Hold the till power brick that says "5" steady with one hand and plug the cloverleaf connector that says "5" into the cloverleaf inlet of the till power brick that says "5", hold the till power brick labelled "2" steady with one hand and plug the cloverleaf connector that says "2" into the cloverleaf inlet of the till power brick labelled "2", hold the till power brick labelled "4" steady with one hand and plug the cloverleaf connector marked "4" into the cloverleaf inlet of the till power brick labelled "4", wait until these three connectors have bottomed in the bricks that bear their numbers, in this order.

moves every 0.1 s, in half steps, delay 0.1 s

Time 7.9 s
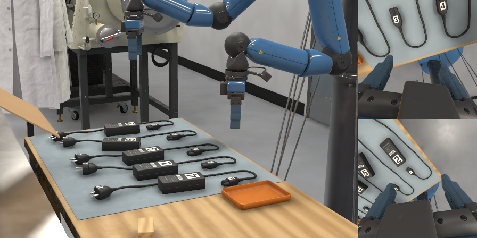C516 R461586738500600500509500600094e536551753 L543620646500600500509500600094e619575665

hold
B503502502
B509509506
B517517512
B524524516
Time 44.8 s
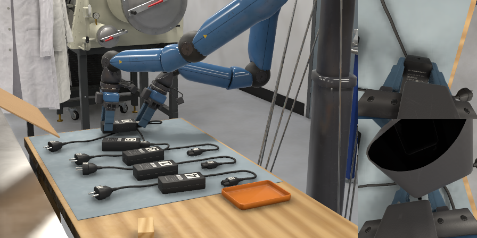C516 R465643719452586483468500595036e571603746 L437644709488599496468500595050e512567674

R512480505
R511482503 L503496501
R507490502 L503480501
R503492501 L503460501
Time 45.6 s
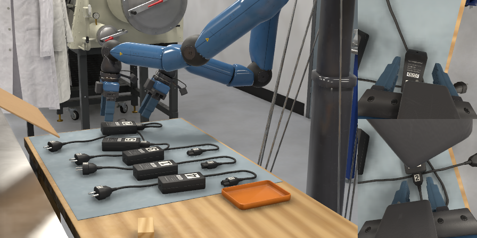C516 R469633720452586483468500595036e573603746 L438633709488599496468500595067e515570673

R493472498 L496476499
hold
hold
hold
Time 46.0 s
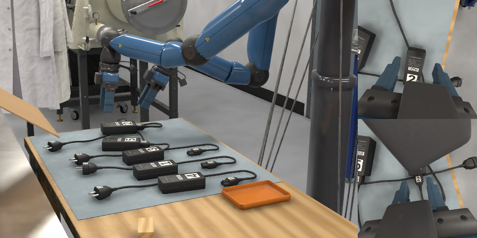C516 R468627720452586483468500595036e570603745 L437627709488599496468500595067e514570673

hold
B497504503
B491511509
B483519516
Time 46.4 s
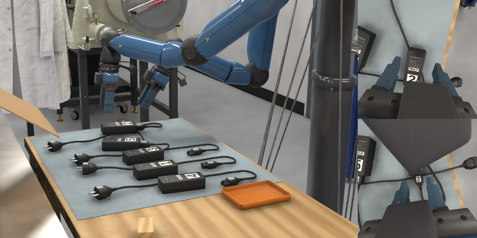C516 R468627719452586483467500595036e570603745 L437627709488599496468500595067e515569672

B477525521
B472530526
B468534530
B465537532
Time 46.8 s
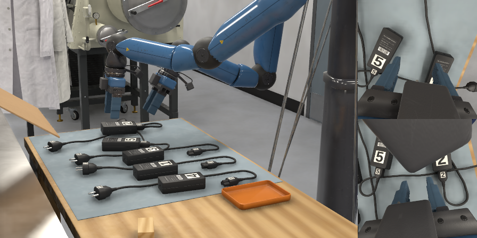C516 R478627697453586480460500592036e579603728 L448627684489599495461500592067e530569651

B464538533
B464538533
B466536532
B469533529
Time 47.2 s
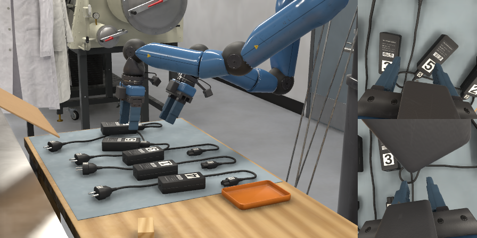C516 R494627668456586475451500587036e592603710 L466627653489599494452500588067e551570628

B473529525
B478524520
B484517515
B491510509
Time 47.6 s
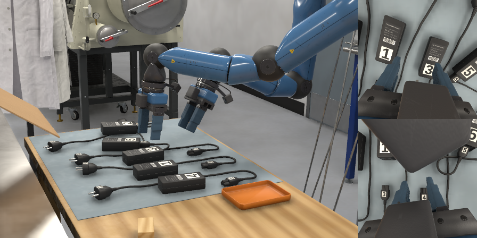C516 R508627649457586472445500584036e601603699 L481627631489599493446500584067e565570615

hold
hold
hold
hold
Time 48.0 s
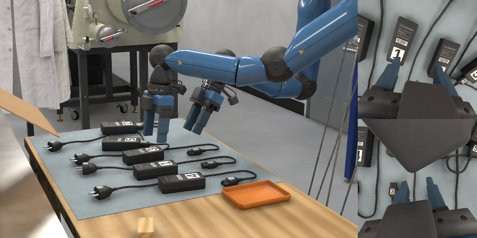C516 R509627647458586471444500583036e601603698 L483627629490599493445500583067e566570614

hold
hold
hold
hold
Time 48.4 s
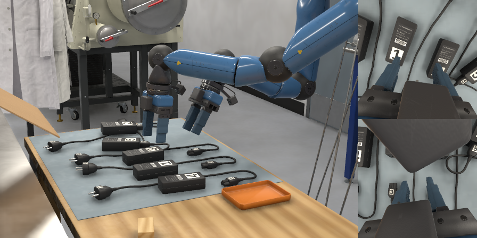C516 R510627646458586472444500583036e601603698 L483627629490599493445500583067e566570614

hold
R510512526500510500503 L511500482500504500500
R523522551500520500500 L527500460500508500500
R528524554500522500500 L543500438500512500500
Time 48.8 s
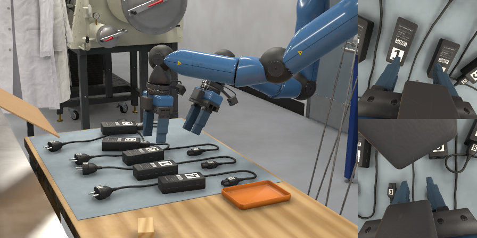C516 R511629651457586474449500586037e606603700 L484627626490599493447500585067e570574611

R523520547502520499500 L555500422500516500500
R513512527502512499500 L559502414500518500500
L556502413500518500500
L551504416499516498500
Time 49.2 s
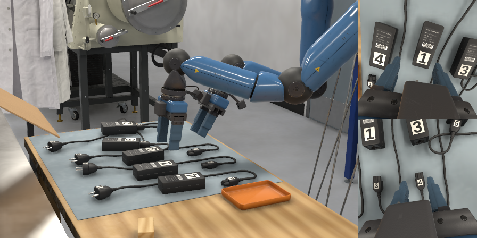C516 R515632659454586479459500591039e612603703 L496627609488599495457500590067e582586602

L547504424499514498500
L539502444499512498500
L526500464
L512500484498502501500
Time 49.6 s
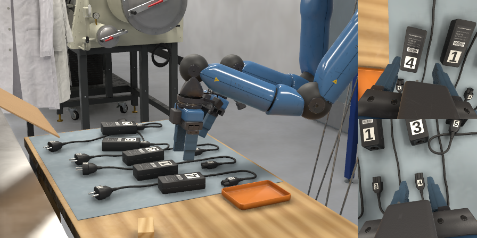C516 R515632659454586479459500591039e612603703 L505628595488599496467500594067e590591597

L503500495
hold
L500500500499500498500
R500500500
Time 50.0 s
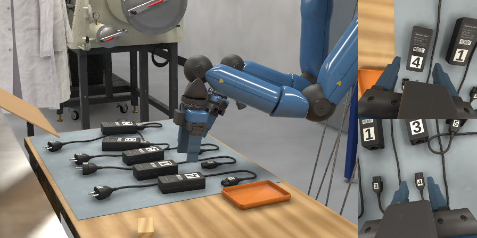C516 R515632659454586479459500591039e612603703 L506628593488599496467500594067e590591596

R500504500 L497500499
R501520502 L482510495
R501536504 L463524489
R501546502 L445536484500502500500
